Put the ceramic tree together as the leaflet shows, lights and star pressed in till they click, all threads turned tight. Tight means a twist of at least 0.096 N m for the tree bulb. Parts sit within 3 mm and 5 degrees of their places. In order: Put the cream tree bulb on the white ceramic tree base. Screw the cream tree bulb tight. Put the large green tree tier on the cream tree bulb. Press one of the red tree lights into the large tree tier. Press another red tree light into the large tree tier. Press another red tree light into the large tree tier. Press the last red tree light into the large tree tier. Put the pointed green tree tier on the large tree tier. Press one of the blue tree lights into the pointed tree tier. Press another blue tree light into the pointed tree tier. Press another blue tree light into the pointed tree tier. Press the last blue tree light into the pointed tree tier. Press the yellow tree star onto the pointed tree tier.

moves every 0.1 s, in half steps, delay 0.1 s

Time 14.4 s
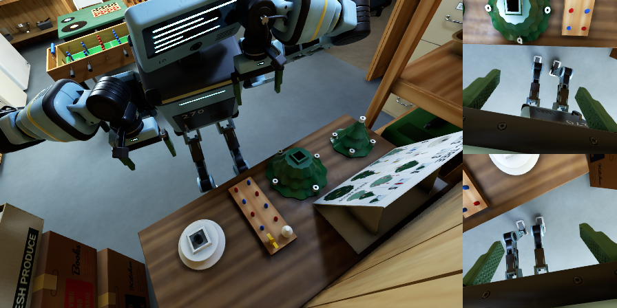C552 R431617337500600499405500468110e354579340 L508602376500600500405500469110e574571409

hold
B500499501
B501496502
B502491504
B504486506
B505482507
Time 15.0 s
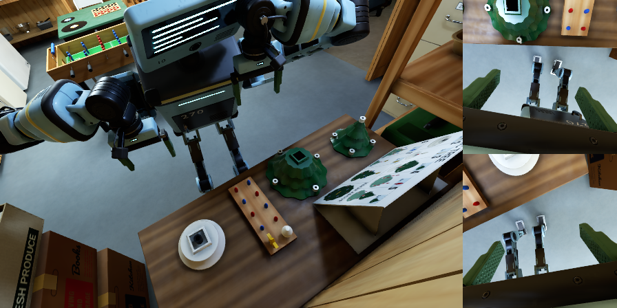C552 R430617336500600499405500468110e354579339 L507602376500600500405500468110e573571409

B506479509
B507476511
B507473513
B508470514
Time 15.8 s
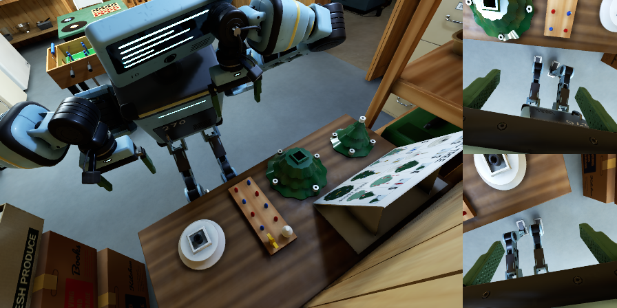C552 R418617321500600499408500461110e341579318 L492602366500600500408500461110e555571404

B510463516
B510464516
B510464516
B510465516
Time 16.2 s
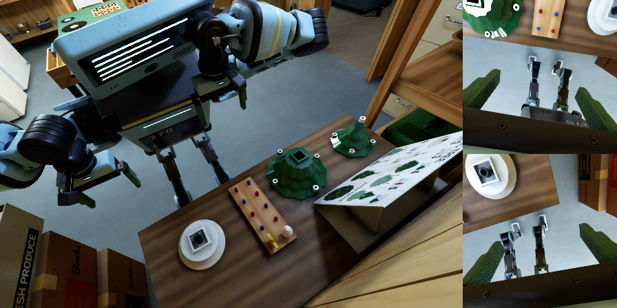C552 R410617310501600499410500457110e334579304 L481602359500600500410500457110e543571400

B509467515
B508470514
B507473512
B507476511
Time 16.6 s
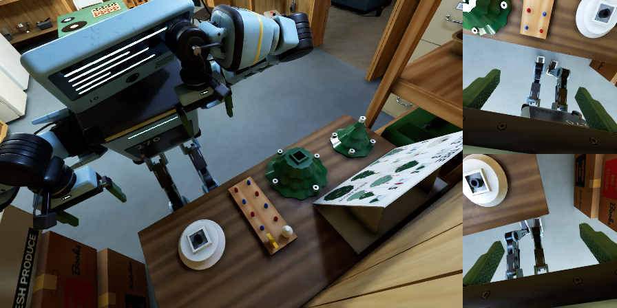C552 R404617300501600500412500452110e328579290 L473602352500600500412500452110e532571396

B506479510
B505482508
B503486506
B502491504
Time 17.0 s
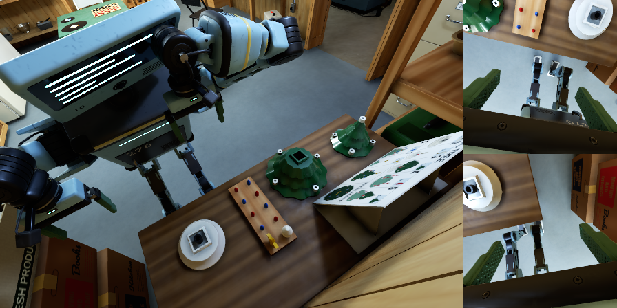C552 R400617293501600500414500450110e325579281 L467602347500600500414500450110e526571393

B501496502
hold
hold
hold
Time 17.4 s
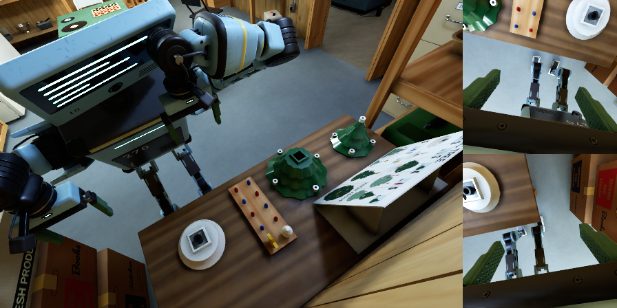C552 R399617291501600500414500449110e324579279 L466602346500600500414500449110e524571392

hold
hold
hold
hold
L511510492500496500460
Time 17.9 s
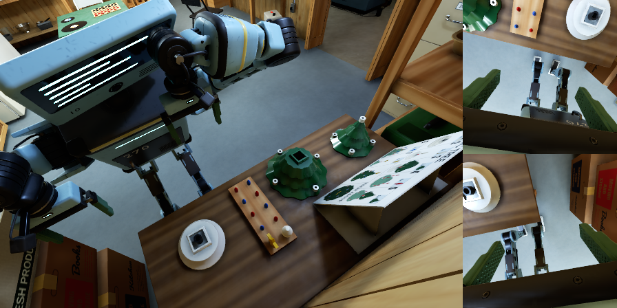C552 R399617291501600500414500449110e324579279 L466602346500600500414500449110e524571392

L522522481500492500460
L538536469500488500460
L551548459500484500460
L558556452500482500500
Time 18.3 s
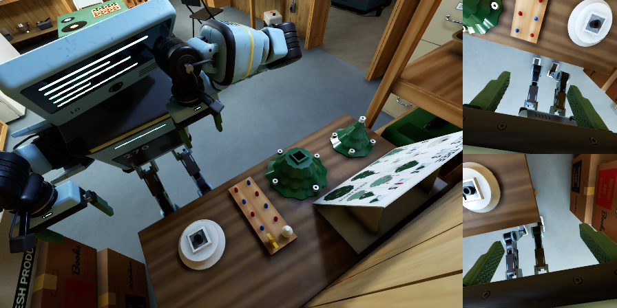C552 R399617291501600499414500449110e324579279 L469605343500600500416500446083e526575392

L560558450500480500500
L562558449500480500500e514532500
L564558449498480500500e510528499
L562558449498480498500
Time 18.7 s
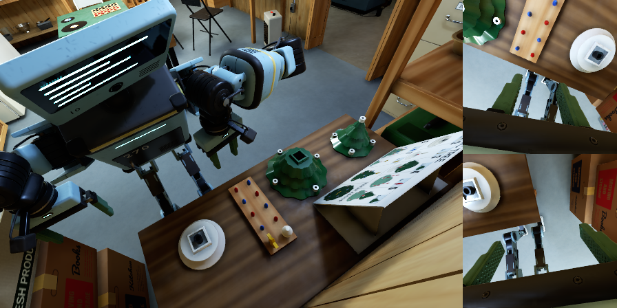C552 R399617291501600499414500449110e324579279 L484619331499600501426500433051e529583391

L562560449500480498500
L562560449500480500500
L562560449498480500500
L561560447498480498500
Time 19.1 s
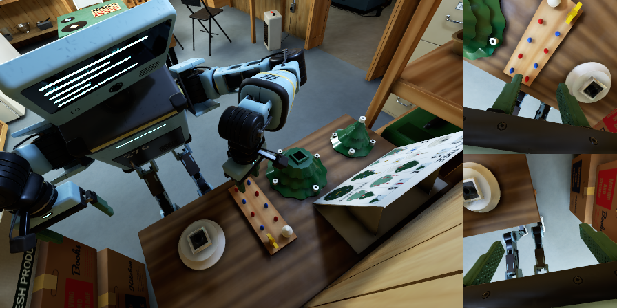C552 R399617291501600499414500449110e324579279 L498633320500600501437501422051e531590389

L562562449500480498500e497524476
L560564450498480500500e497526476
L558564450498480500500e494530473
L552564455498480500500e492526473
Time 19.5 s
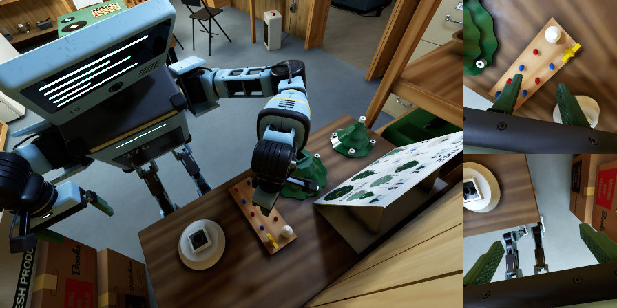C552 R399617291501600499414500449110e324578279 L511647309500600501450500413051e531597384

L545562462500482498500
L530546472498486498500
L516536484498492500500
L507518493498496500500
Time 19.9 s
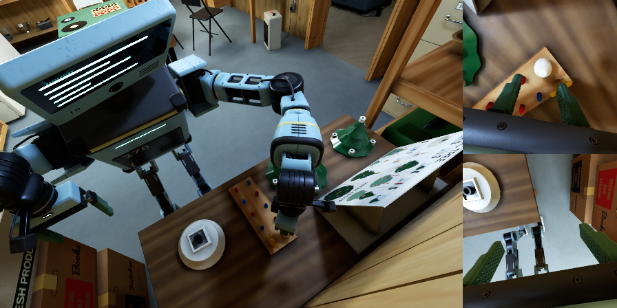C552 R399617291501600500414500449110e324579279 L521660301500600501462501408051e529603378

hold
hold
hold
hold
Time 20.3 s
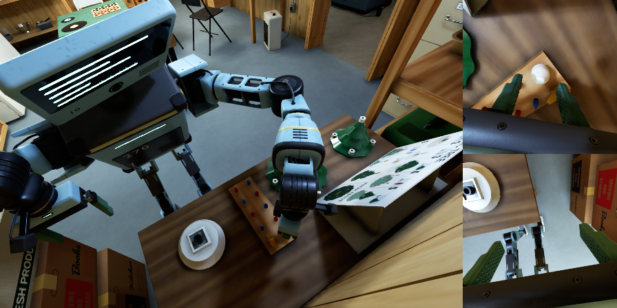C552 R399617291501600500414500449110e324579279 L522662300500600500463500407051e529604378

L498516500
L498532498
L498544498
L498546498
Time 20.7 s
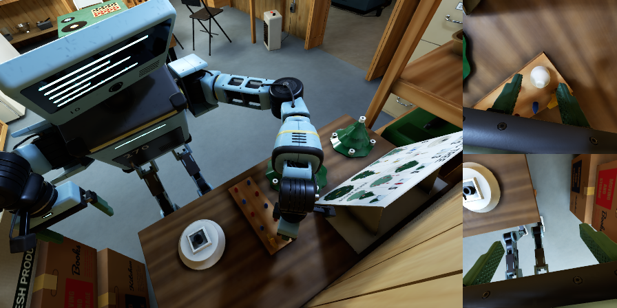C552 R399617291501600500414500449110e324579279 L522667300500600500463500407051e529606378

L498542500
L500532498
L500518500
L500506500
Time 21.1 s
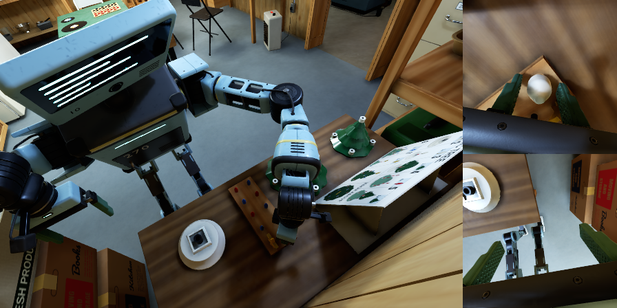C552 R399617291501600500414500449110e324579279 L522675300500600500463500407051e529610377

hold
L500500500502500500475
hold
hold
hold
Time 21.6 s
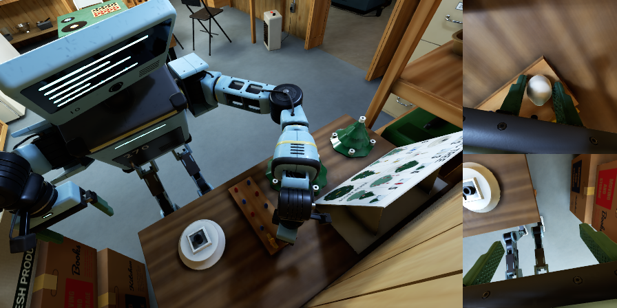C552 R399617291501600500414500449110e324579279 L522675300500600501463500407038e529611376

hold
L500500500500500500494
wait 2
L500482500498500500500
L500460500e503478508
L496440501500492500500e499462504
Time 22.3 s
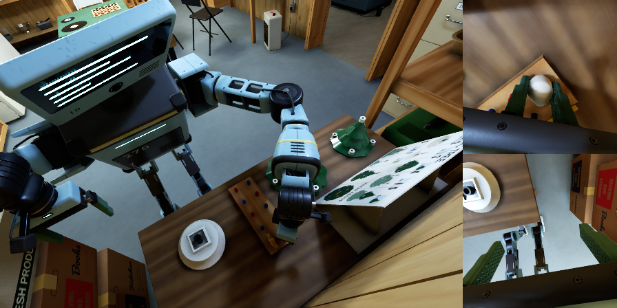C552 R399617291501600500414500449110e324579279 L522673300500600500463500407031e529610377

L486426500500484500500e498462500
L461422495500478500500
L436434501502474500500
L417438495500470500500
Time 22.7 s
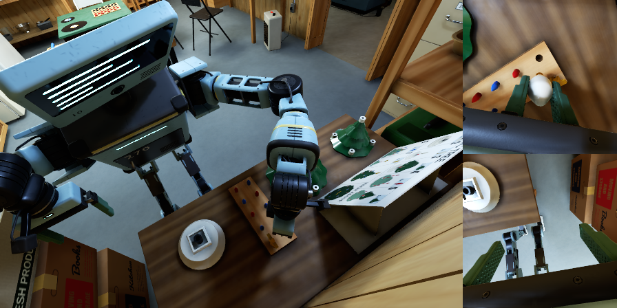C552 R399617291501600500414500449110e324580279 L516657300500600500476500403031e528603377

L405466497502470500500
L398482494500470500500e478480469
L396490494500470500500e476480469
L396496494500470502500e471486462
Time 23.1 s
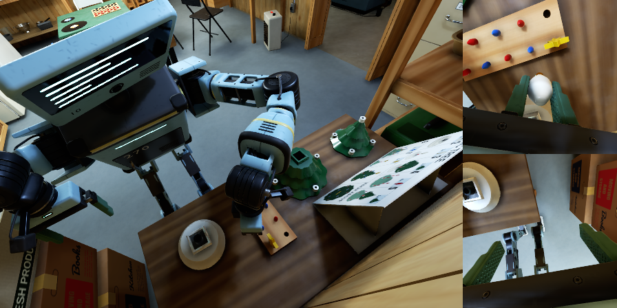C552 R399616291501600499414500449110e324579279 L494649298501600499499499400031e524597372

L396504494500470502500e466490458
L396504494500470500500
L397506496500470500500
L400510495500472500500
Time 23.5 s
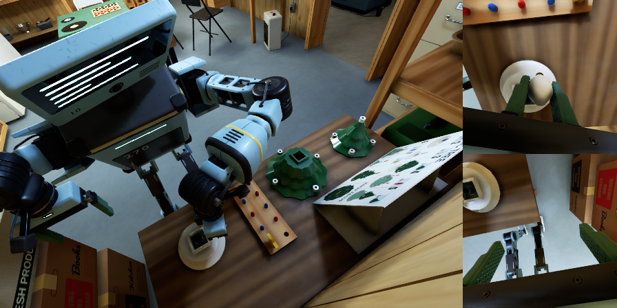C552 R399617291501600500414500449110e324579279 L471650298501600500522500402031e517594363

L411516496500474502500
L435520497500480502500
L463520497500488500500e479500483
L484514498500494500500
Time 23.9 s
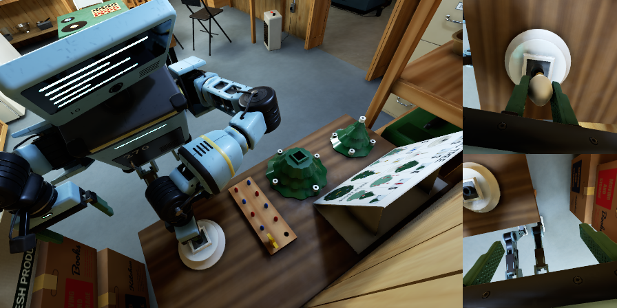C552 R399617291501600500414500449110e324579279 L455653297500600500538500407031e508594354

hold
hold
hold
L498510500498500500500
L496520499
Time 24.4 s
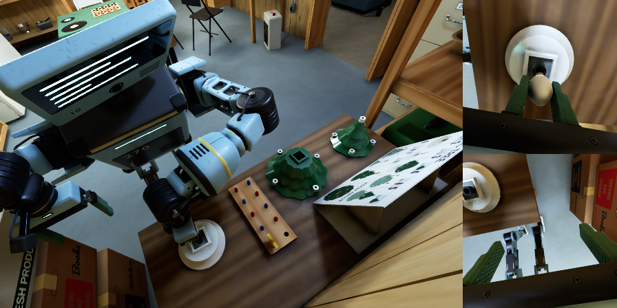C552 R399617291501600500414500449110e324579279 L453655297500600500540500408031e506594353

L498524498
L500524498
L500524500500500502500
L498520500
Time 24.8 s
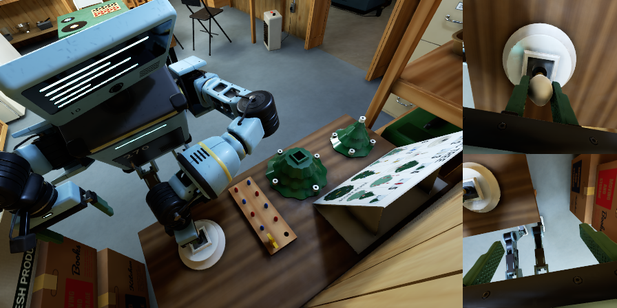C552 R399617291501600500414500449110e324579279 L452660296500600499540499408031e506596352

L500518500
L500516500
L500510500
L500504500
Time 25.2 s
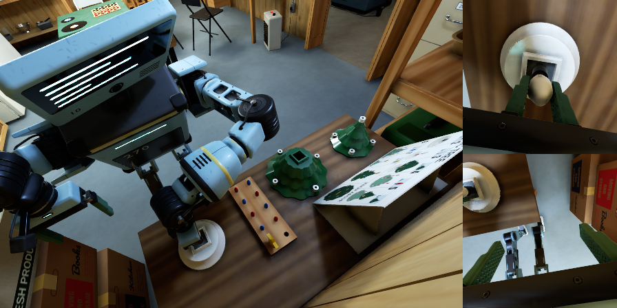C552 R399617291501600500414500449110e324579279 L452664297499600500540500408031e507599352

hold
hold
L500502500500522500500
L500500500500548498500
L500500500500576498500e500502500
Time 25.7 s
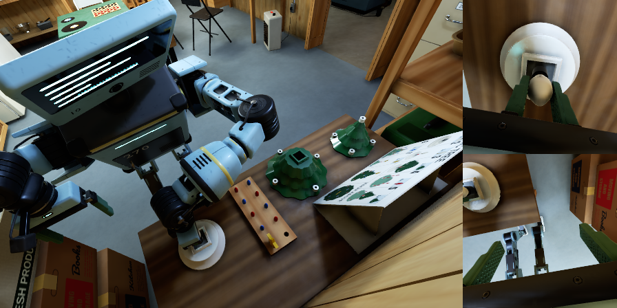C552 R399617291501600500414500449110e324579279 L452664297499600499534500406031e507599352

L500500500500598500500
L500500500500604500500e500508498
L500500500500606500500
L500500498500606500500e500510498
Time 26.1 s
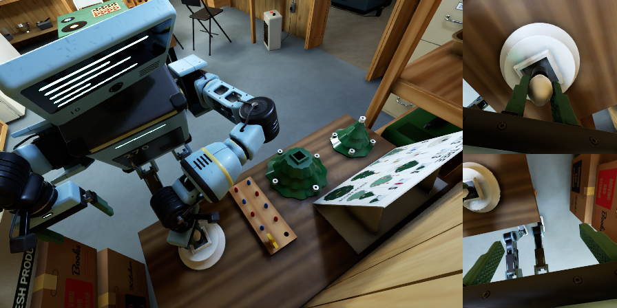C552 R399617291501600500414500449110e324579279 L452664297500600500477500403031e507601352

L500500498500606500500
L500502498500606500500e502504502
L500502498500608500500
L500502498500606500500
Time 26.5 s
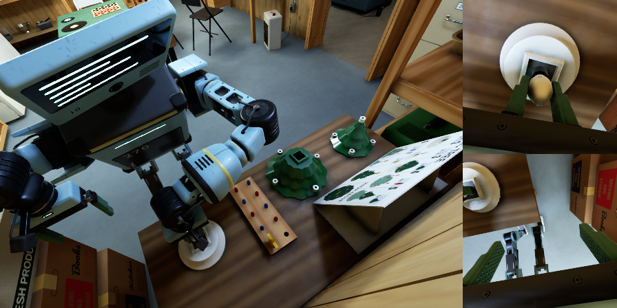C552 R399617292501600499414500449110e324579279 L452664297500600500409500459031e507603352

L500502498500606500500e497506496
L500502498500608500500
L500502498500606500500
L500502498500606500500e500506500
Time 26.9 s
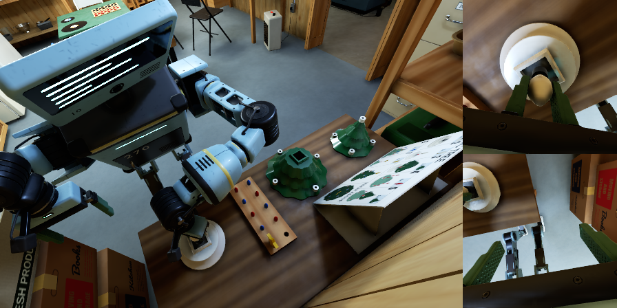C552 R399617291501600500414500449110e324579279 L452664297500600501408500538031e507604351

L498502498500606500500
L498502498500608500500e500504500
L498502498500608500500
L498502498500606500500e500502500
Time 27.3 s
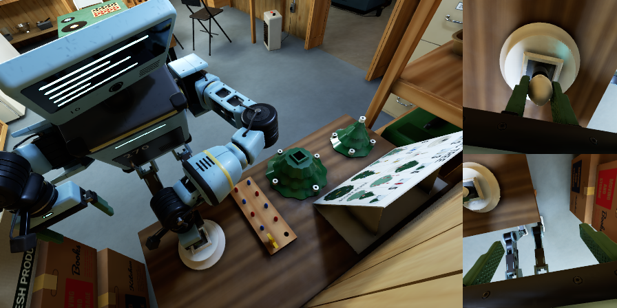C552 R399617292501600500414500449110e324579279 L452664297500600501465500594031e507606351

L498502498500606502500
L498502500500608502500
L498502500500608500500e500502500
L498502500500606500500
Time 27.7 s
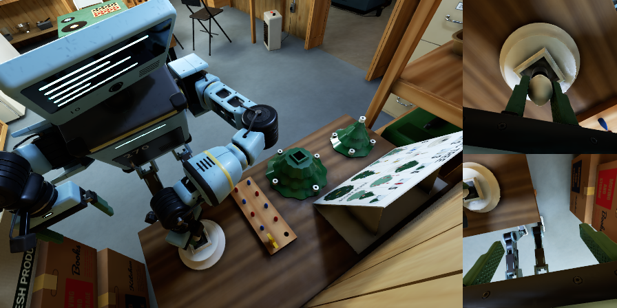C552 R399617291501600500414500449110e324579279 L452664297500600500545500590031e508607351

L498502500500606500500
L498502500500606500500e502502502
L498502500500606500500
L500502500502608500500
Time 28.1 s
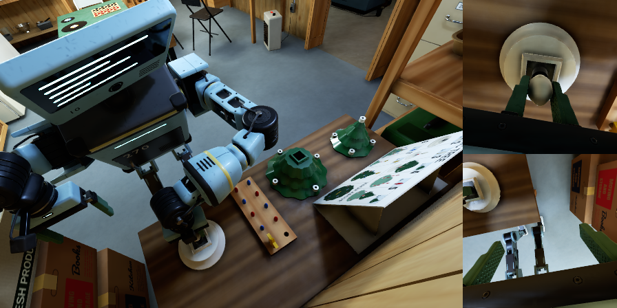C552 R399617291501600500414500449110e324579279 L452664297501600499596500529031e508607351

L500502500502604500500e500502500
L500502500500584500500
L500502500500560500500
L500502500500532500500
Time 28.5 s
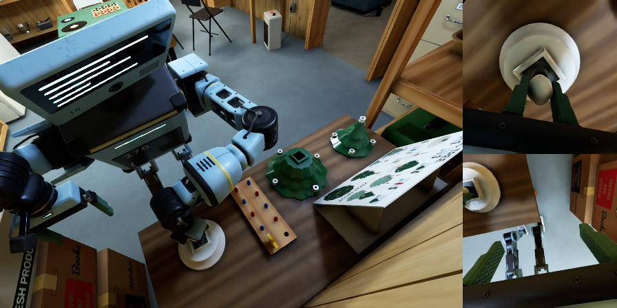C552 R399617291501600500414500449110e324579279 L452664297500600500590500456031e508608351

hold
hold
L500502500500498500512
L500502500500494500500
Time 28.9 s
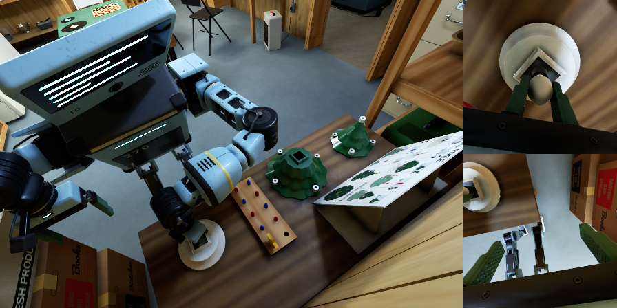C552 R399617291501600500414500449110e324579279 L452664297500600500583500444031e508608351

L500502500500476500500
L500498500500454500500
L500498500500426500500e498492498
L500500500500406500500
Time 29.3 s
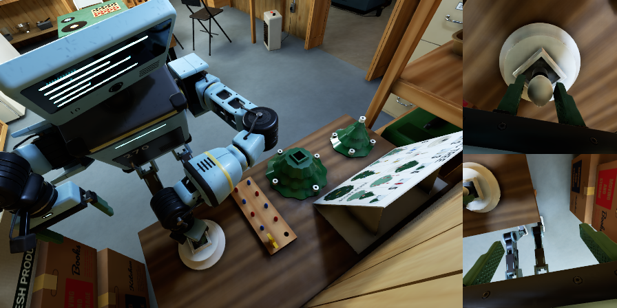C552 R399617291501600500414500449110e324579279 L452665297500600500591500460043e508609351

L502500500500398500500
L502500500500396500500e498496498
L500500500500394500500
L500500500500396500500
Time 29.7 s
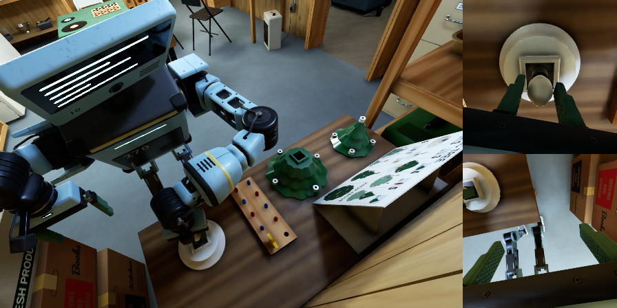C552 R399617291501600500414500449110e324579279 L452665297500600500594500533043e507608351

L500500500500396500500e498494498
L500500500500396500500
L500500500500396500500
L500500500500396500500e498494498
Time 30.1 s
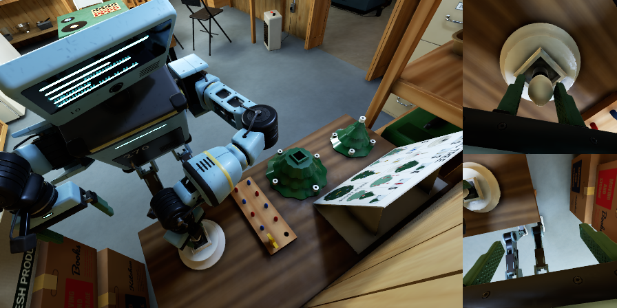C552 R399617291501600500414500449110e324579279 L452664296500600500550500586043e507607351

L500500500500396500500
L500500500500396500500
L500500500500396500500e500490502
L500500500500396500500
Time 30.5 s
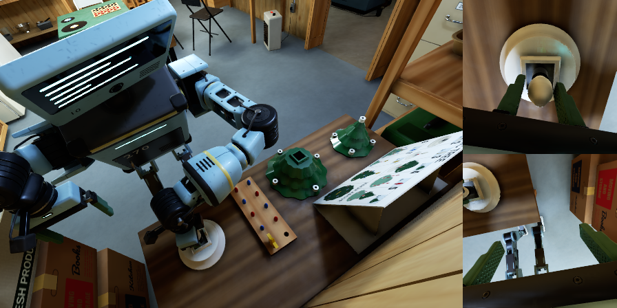C552 R399617291501600500414500449110e324579279 L452665297500600500464500593043e507606351

L500500500500396500500
L498502500500400500493
L500498500500418500500e500494500
L500500500500442500488
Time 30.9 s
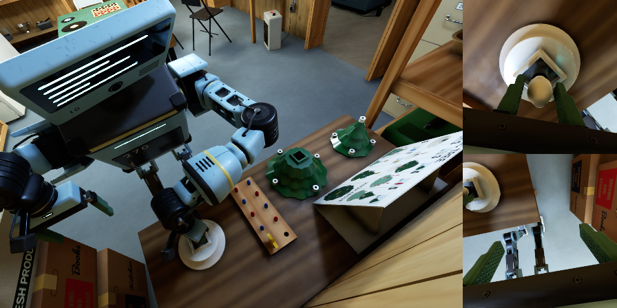C552 R399617291501600500414500449110e324579279 L452665297500600500408500540037e507605351

L500500500500470500500
L500500500500494500500
L500500500500522500500
L500500500500546500494
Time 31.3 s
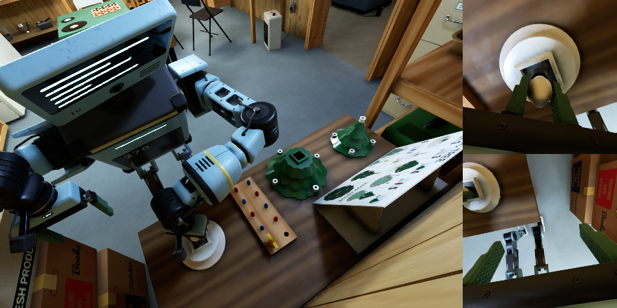C552 R399617291501600499414500449110e324579279 L452665297500600500401500515031e507604351

L500500500500572500500e498500498
L500500500500594500500
L500500500500602500500
L500500500500604500500e502502502
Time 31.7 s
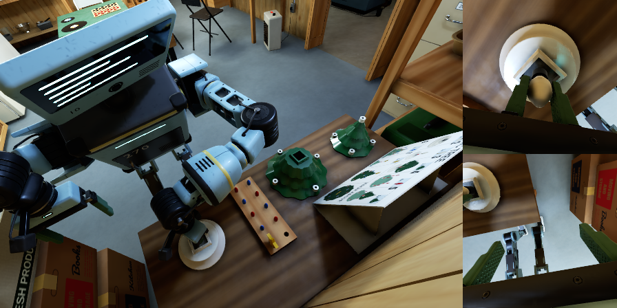C552 R399617291501600499414500449110e324579279 L452665297500600500422500562030e507605351

L500500500500606500500
L500500500500604500500
L502500500500604500500e500500500
L502500500500604500500
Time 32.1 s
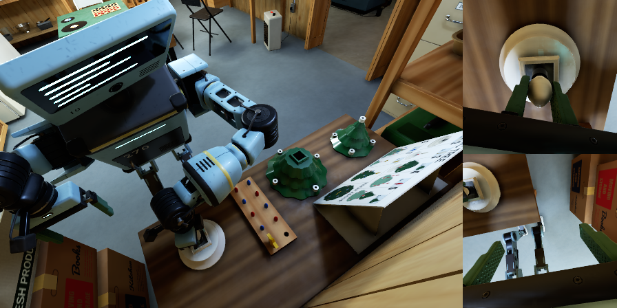C552 R399617291501600500414500449110e324579279 L452665297500600500490500599030e507607351

L502500500500604500500
L502500500500604500500
L502500498500604498500e498500498
L502500498500604498500
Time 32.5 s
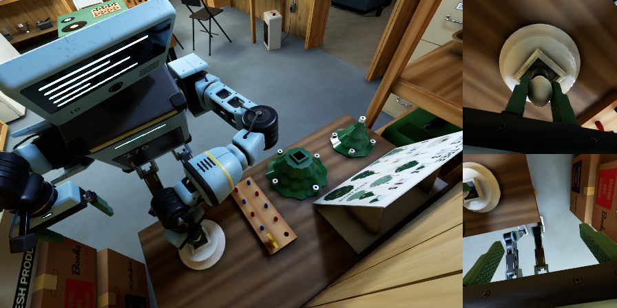C552 R399617291501600500414500449110e324579279 L452665297500600500564500577030e508608351

L502500498500604500500
L500500498500604500500e500500500
L500500498500604500500
L500500498500600500500
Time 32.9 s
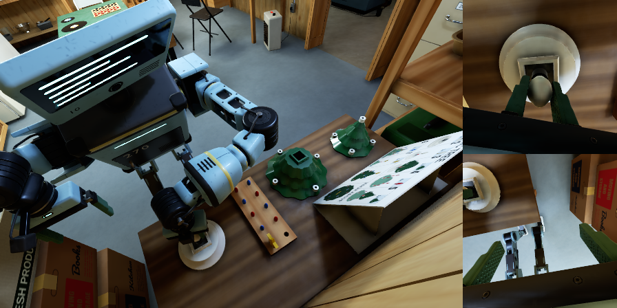C552 R399617291501600500414500449110e324579279 L452665297500600500600500507031e508608351

L500500498500582500500e500498500
L500500498498560500500
L500500498498532500500
L500500498500510500500
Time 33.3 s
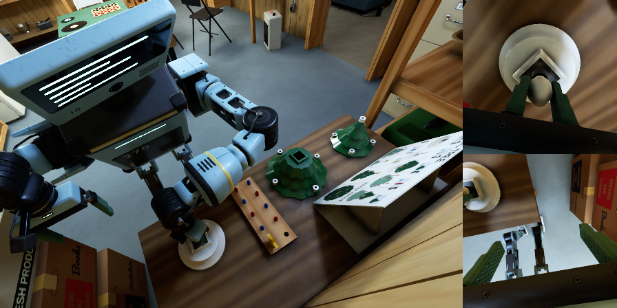C552 R399617291501600500414500449110e324579279 L452665297500600500585500448031e508608351

hold
hold
L500500498500498500512
L500500498500494500500
L500500498498476500500
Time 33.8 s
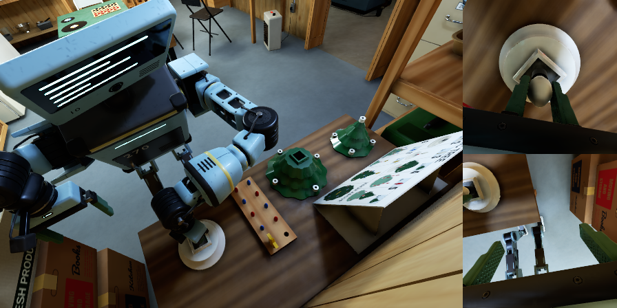C552 R399617291501600499414500449110e324579279 L452665297500600500583500444031e508608351

L500500498498454500500
L498500500500426500500
L498500500500404500500e495492497
L500500500500396500500
